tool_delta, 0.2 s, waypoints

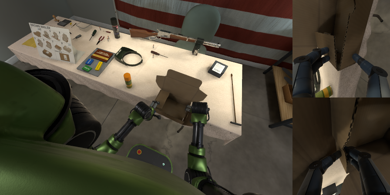R 315 778 343, -15 85 51, -86 -37 36, 0, tips 0 -6 144, 12 6 147, -12 8 146. L 69 758 352, 46 61 65, -23 78 -58, 57, tips 0 37 145, 12 -38 147, -12 -36 146. Base. Head 24 60. Camera 1563, 0 87 50, 100 0 0

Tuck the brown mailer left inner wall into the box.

R502499504500502501501t500516493i500473482m500476487 L500504504499493492484t500497500i500504500m500504500 B500500500 E499500
